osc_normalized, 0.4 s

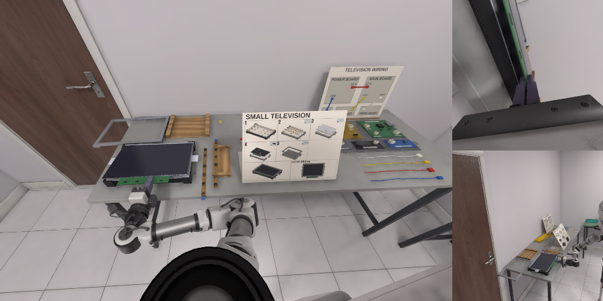R 694 178 63, 98 -20 -10, 9 -2 100, 2. Base. Camera 248 -20 628, 68 -18 -72, -25 -97 0

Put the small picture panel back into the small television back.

[0.038, -0.008, 0.003, 0.000, 0.000, 0.000, 1.00, 0.000, 0.000, 0.000]
